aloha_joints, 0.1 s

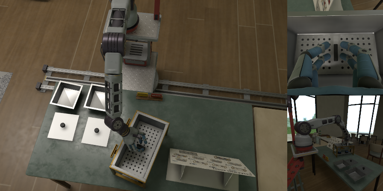R joints -5 70 67 53 43 -20, 850 205 176, 15 56 -82, 97 -26 1, 26, tips 19 -21 146, 18 21 146, -18 21 147, -18 -21 146. Torso joints 621. Base. Camera 1266 283 1607, -45 -7 -89, -14 99 0
[-0.093, 1.222, 1.167, 0.924, 0.744, -0.349, 0.21, 0.019, -0.021, 0.146, 0.018, 0.021, 0.146, -0.018, 0.021, 0.147, -0.018, -0.021, 0.146, 0.621, 0.000, 0.000, 0.000]

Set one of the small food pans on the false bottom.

[-0.094, 1.128, 1.236, 0.902, 0.760, -0.319, 0.25, 0.019, -0.024, 0.146, 0.018, 0.024, 0.146, -0.018, 0.024, 0.147, -0.018, -0.024, 0.146, 0.621, 0.000, 0.000, 0.000]
